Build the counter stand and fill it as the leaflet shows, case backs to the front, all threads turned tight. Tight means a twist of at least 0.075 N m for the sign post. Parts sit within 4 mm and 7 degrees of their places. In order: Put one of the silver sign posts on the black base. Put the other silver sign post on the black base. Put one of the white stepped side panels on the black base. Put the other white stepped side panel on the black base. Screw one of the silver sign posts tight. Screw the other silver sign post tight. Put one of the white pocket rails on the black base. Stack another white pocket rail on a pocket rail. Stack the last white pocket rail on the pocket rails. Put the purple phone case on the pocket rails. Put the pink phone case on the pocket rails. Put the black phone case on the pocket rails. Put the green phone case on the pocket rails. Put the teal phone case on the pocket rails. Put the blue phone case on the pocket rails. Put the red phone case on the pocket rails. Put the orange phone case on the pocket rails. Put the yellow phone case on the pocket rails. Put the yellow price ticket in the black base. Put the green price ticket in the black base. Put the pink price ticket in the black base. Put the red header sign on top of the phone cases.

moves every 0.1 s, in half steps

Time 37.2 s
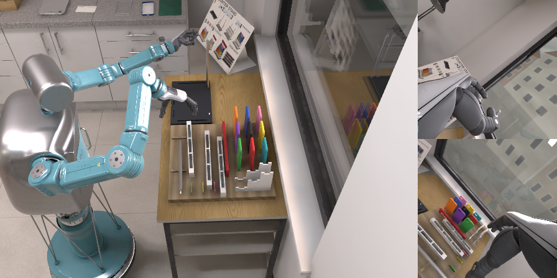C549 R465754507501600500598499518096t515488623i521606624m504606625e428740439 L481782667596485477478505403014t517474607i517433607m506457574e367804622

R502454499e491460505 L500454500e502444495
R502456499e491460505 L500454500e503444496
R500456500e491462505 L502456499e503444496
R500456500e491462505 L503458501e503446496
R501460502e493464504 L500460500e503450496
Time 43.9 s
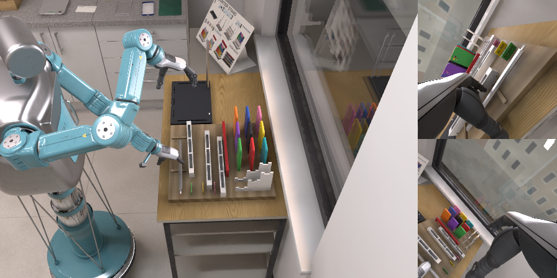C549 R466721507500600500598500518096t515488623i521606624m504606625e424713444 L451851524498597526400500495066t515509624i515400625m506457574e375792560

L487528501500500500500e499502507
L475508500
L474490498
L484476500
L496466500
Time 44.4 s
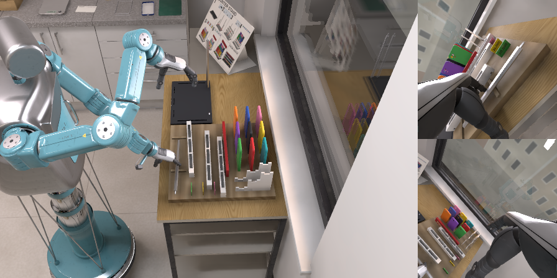C549 R466721507500600500598500518096t515488623i521606624m504606625e424713444 L447852523499597526400500495066t515509624i515399625m506457574e374794563

R502500499 L502464499
L504476500
hold
hold
hold
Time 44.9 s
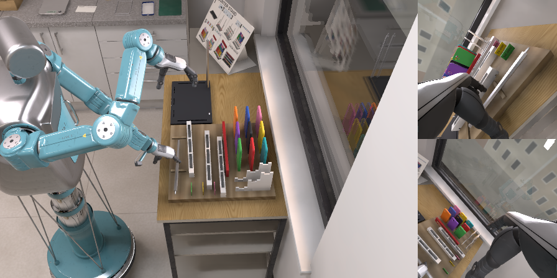C549 R466721507500600500598500518096t515488623i521606624m504606625e424713444 L447847523498597526400500495066t515509624i515400625m506457574e374793564

L494482510
L488462520
L482446529
L479440532
L482450529e500494537
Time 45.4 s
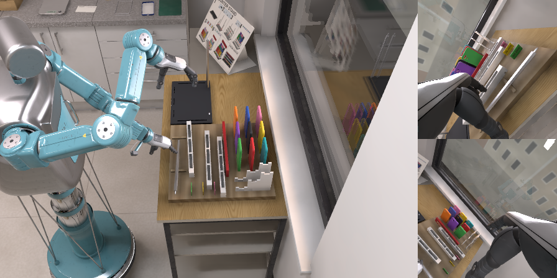C549 R466721507500600500598500518096t515488623i521606624m504606625e424713444 L443836529499597526400500496066t515509624i515400625m506457574e373794571

L488464520
L494480510
hold
hold
hold
B501500497
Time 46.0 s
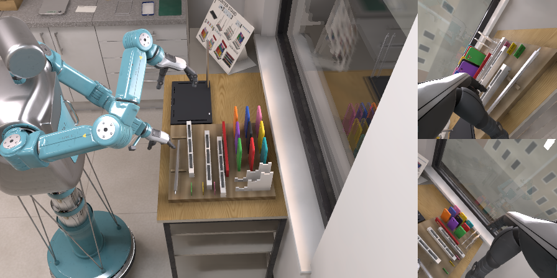C549 R466721506500600500598500518096t515488623i521606624m504606625e424713444 L442832531498597526400500496066t515509624i515400625m506457574e373793575

B502501488
B504503476
B506504464
B508505452
B510506442
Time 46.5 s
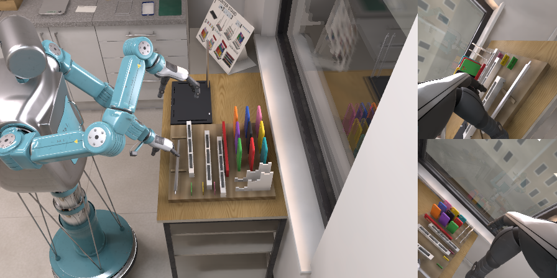C549 R469721492500600500600500505096t515488623i521606624m504606625e419713436 L448832519502597526400500508066t515509624i515400625m506457574e383793572

B511507435
B512508429
B513508425
B513508424
B513508426
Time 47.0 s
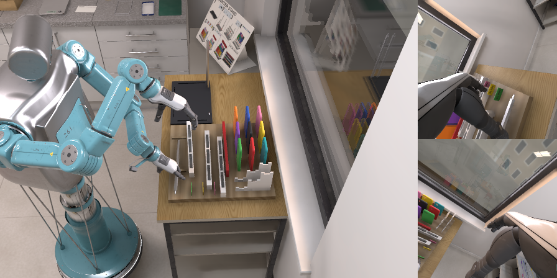C549 R467721459500600500597500478096t515488623i521606624m504606625e405713420 L455832491509597525406499535066t515509624i515400625m506457574e406793560

B512508429
B511507434
B510506441
B508505450
B506504461
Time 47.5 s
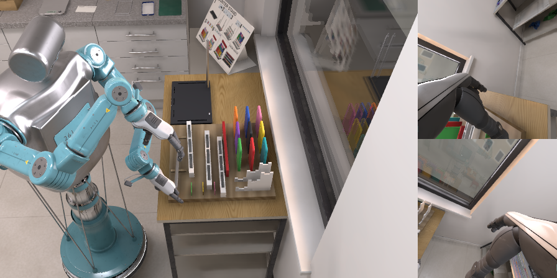C549 R460721433500600500590500456096t515488623i521606624m504606625e389713409 L455832467514596522417499555066t515509624i515400625m506457574e424793545

B504503473
B503502486
hold
hold
hold
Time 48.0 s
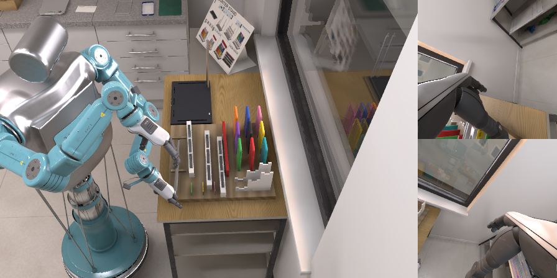C549 R458721429500600500588500453096t515488623i521606624m504606625e386713407 L454832464515597521419500558066t515509624i515400625m506457574e427793541

hold
hold
hold
L500502509501510502500t500497500i500501500
L501506518501520502500t500491500i500507500
L501510527499530503500t500488500i500509500
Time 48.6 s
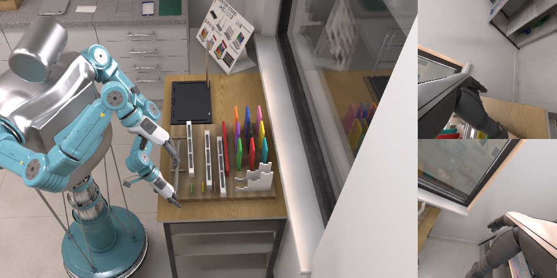C549 R458721429500600500588500453096t515488623i521606624m504606625e386713407 L454833465516597521423499564060t515505624i515403626m506457574e428793544

L501510531500536504500t500489496i500507499
L501510534502538503500t500489490i500508491
L501510534502538503500t501488483i500510485
L500512532501538506500t501491486i501510483
L502512533501538506500t501490491i501509489
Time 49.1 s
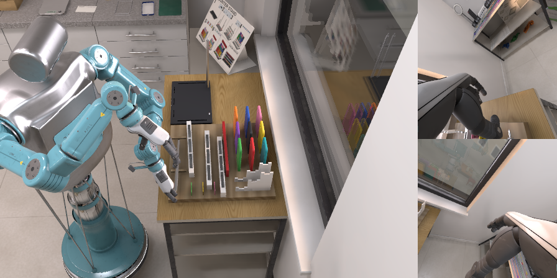C549 R458721429500600500588500453096t515488623i521606624m504606625e386713407 L455835473519597516446496584034t516487612i515419615m506457574e433791560

L502510533500538504500t500489497i501510496
L502510533500538504500i501510499
L501512534502538503500t500498500i501505500
L501512534503538505500i500504500
L502510533503538505500t500501499i500502500
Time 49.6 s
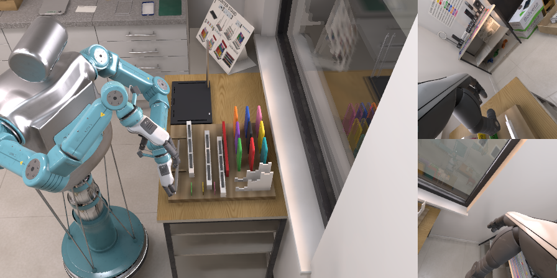C549 R458721429500600500588500453096t515488623i521606624m504606625e386713407 L455838482520597510481493598018t517477607i517432608m506457574e437784573

L505510534501538506500t500499499
L502512533500538504500t500496500
L502512533502538503500t500499500i500502500
L502510533502538503500t501497499i501504498m500500498e519466522
L502510533500538504500t500501500i500501500m499500500
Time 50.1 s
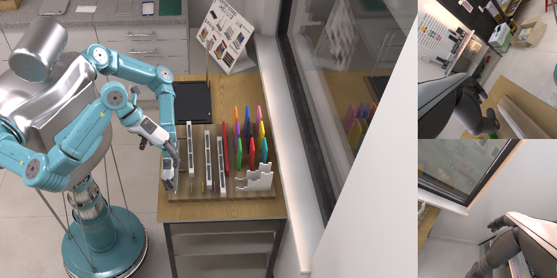C549 R458721429500600500588500453096t515488623i521606624m504606625e386713407 L455841491519598505516492598014t517474606i517435607m506457574e442776581

L503510535501538506500t500497499i500502499m500500499
L502510533503538505500t500499501i499498501m500500501
L502510533502538503500i500498501
L502512533502538503500
L502512533502538503500
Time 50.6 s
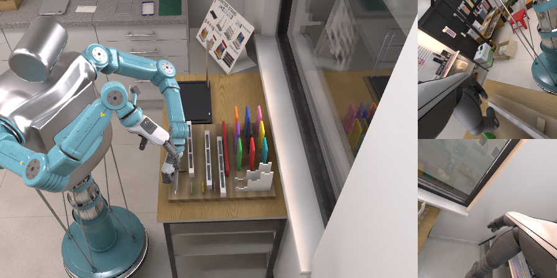C549 R458721429500600500588500453096t515488623i521606624m504606625e386713407 L456844499516599500548492587012t517473607i518434608m506457574e444771583

L502510533500540504500
L502510533501540506500
L502510533503538505500
L501510531502538503500
L501510531502538503500
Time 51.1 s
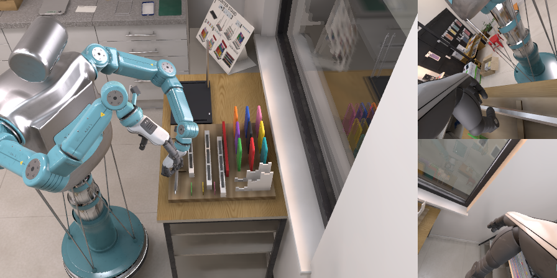C549 R458721429500600500588500453096t515488623i521606624m504606625e386713407 L456847508511599497575494566013t517473607i518433608m506457574e445771582

L502510533500538504500
L504512532502540503500
L504512532502540503500
L501512531502538503500
L502510533502538503500
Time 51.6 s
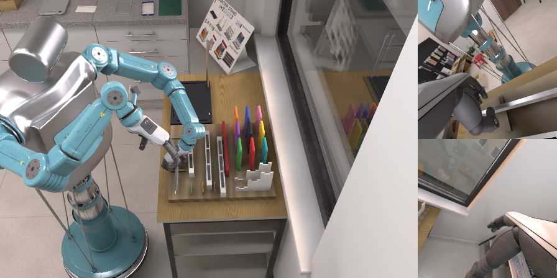C549 R458721429500600500588500453096t515488623i521606624m504606625e386713407 L456850516506600494593497535013t517473607i518433608m506457574e445772579

L502510533502538503500e508494482
L504510532502538503500
L503510530502536503500
L502510524502528503500
L501506518501520502500
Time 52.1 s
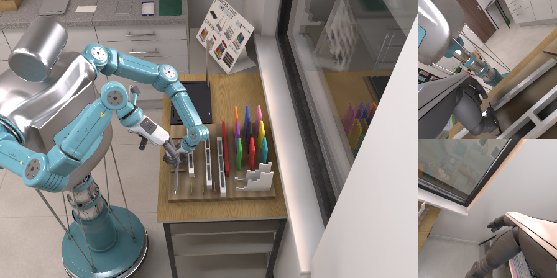C549 R458721429500600500588500453096t515488623i521606624m504606625e386713407 L457852524501600494600500504013t517473607i518433608m506457574e447771575

L500504509501512502500
hold
hold
hold
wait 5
L499500503
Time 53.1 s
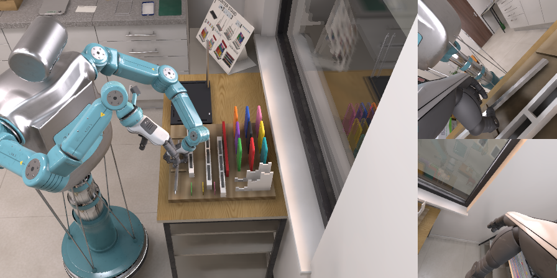C549 R458721429500600500588500453096t515488623i521606624m504606625e386713407 L457853525500600495600500499013t517473607i518433608m506457574e447771574

hold
hold
hold
L498512501
L497524504
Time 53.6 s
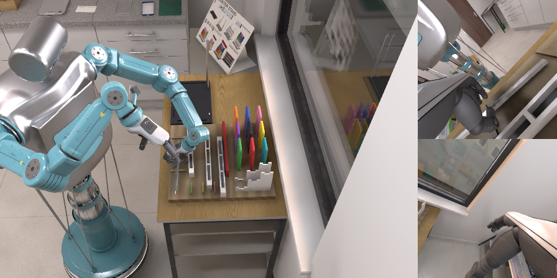C549 R458721429500600500588500453096t515488623i521606624m504606625e386713407 L457853526500600495600500499013t517473607i518433608m506457574e447772574

L499528503
L500524500
L500516500
L500506500501498497500
hold
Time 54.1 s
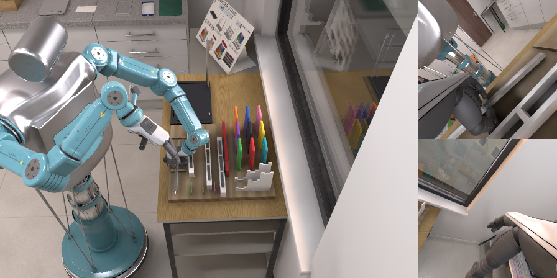C549 R458721429500600500588500453096t515488623i521606624m504606625e386713407 L457858526500600495600500499013t517473607i518433608m506457574e446774572

L500500500500500500500
hold
hold
Lt500495500i500505500
hold
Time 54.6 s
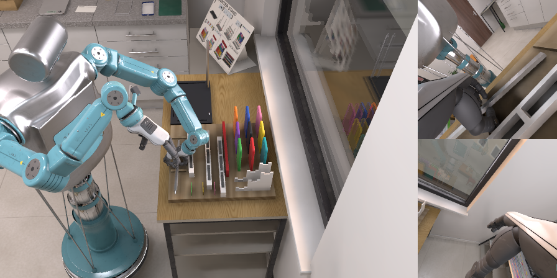C549 R458721429500600500588500453096t515488623i521606624m504606625e386713407 L457858526500600495600500499011t517472607i518434608m506457574e446774572

Li500505500
Lt501502500i501505500
Li501505500
Lt500503500i501506500
Lt500500499i500501499
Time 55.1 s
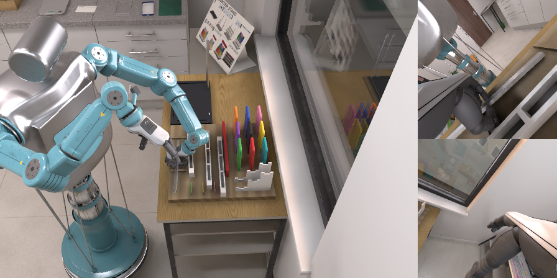C549 R458721429500600500588500453096t515488623i521606624m504606625e386713407 L457858526500600495600500499007t518471607i519442608m506457574e446774572

Lt500497498i500502498m500500499
Lt500494498i500503497m500500497
Lt500492497i501507497
Lm500500497
Lt500497499i501504499m500500497
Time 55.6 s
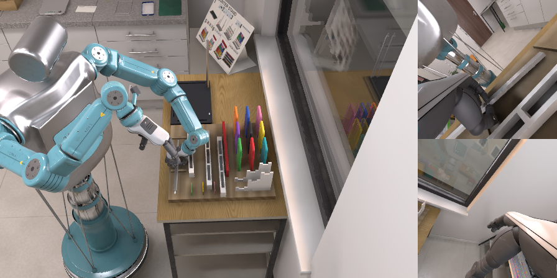C549 R458721429500600500588500453096t515488623i521606624m504606625e386713407 L457858526500600495600500500003t518467606i519443607m506457571e446774572

Lt500498499m500500497
Lt500499499m500500497
hold
L500498500
L500472500
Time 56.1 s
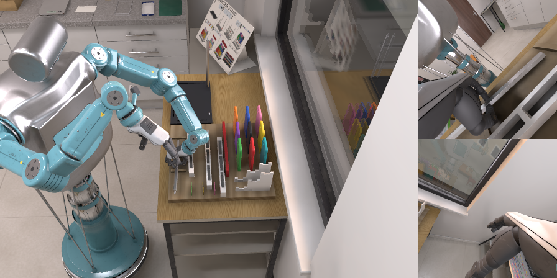C549 R458721429500600500588500453096t515488623i521606624m504606625e386713407 L457858526500600495600500499003t518467606i519443608m506456567e446774572

L500442500
L501412502t500497499i500505498
L503400505501496497500e515450547
L511416517500488488500t500495498i501506497m500499499
L519444530500480479500t500494497i501507496m500499498
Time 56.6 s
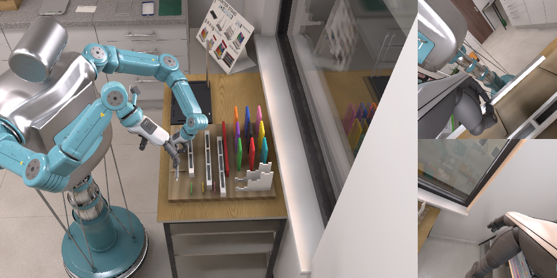C549 R458721429500600500588500453096t515488623i521606624m504606625e386713407 L458837528507600495600494505002t518467607i518443608m506456567e448764583

L525470541502474474500t501493497i502508496
L524484544502472474500
L524492544502472474500t501492496i502509495m500500498
L528492542501472472500
L528492542502472471500
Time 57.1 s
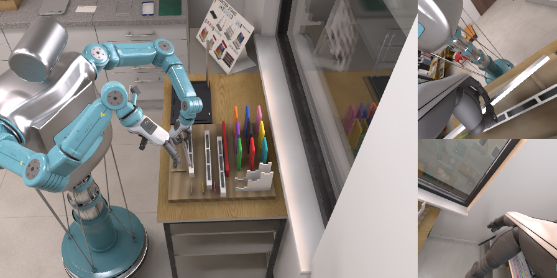C549 R458721429500600500588500453096t515488623i521606624m504606625e386713407 L466833540532595502591469529002t518467607i519444608m506456564e443756599

L525492541502472471500
L525492541502472471500
L528492542501472472500
L528492542501474472500
L528492542502474471500
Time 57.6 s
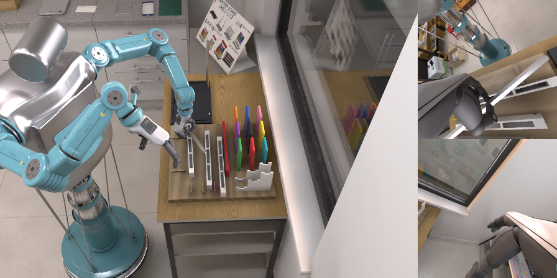C549 R458721429500600500588500453096t515488623i521606624m504606625e386713407 L474830551553584514570448549002t518467607i519444608m506456564e437750609

L527492540502472471500
L527494540502472471500
L529494539502472471500
L529494539502472471500
L530492541502472471500
